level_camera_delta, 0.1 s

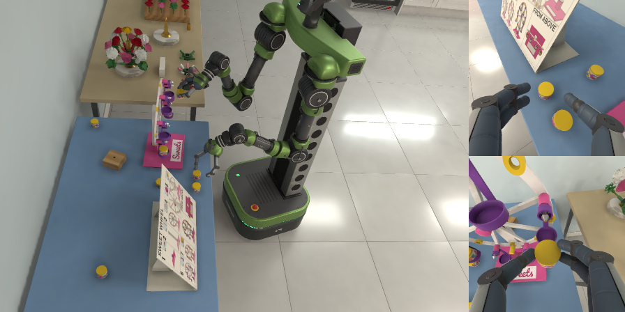R -101 1213 1527, -75 66 0, -3 -3 100, 31, tips 0 -24 145, 12 24 146, -12 24 146. L 32 1396 1198, -37 67 -65, -87 0 49, 51, tips 0 35 145, 12 -33 146, -12 -34 147. Base. Camera 1495, 9 73 68, 99 -13 0

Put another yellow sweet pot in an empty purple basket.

R500500500500500500485t500510497i500491498m500490497 L499503499
